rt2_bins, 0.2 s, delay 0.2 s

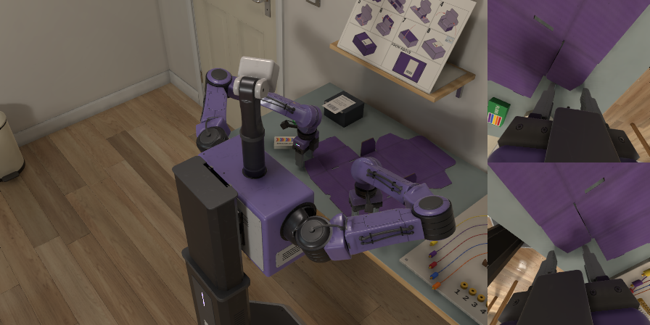R 377 -133 813, -1 -10 -100, 88 -47 4, 51. L 425 227 813, 2 10 -100, -97 -23 -4, 50. Base. Camera -569 -929 2125, 40 64 -65, 82 -57 -6

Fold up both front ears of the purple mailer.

0 128 120 119 138 129 152 118 130 136 119 118 130 104 120 128 128 128
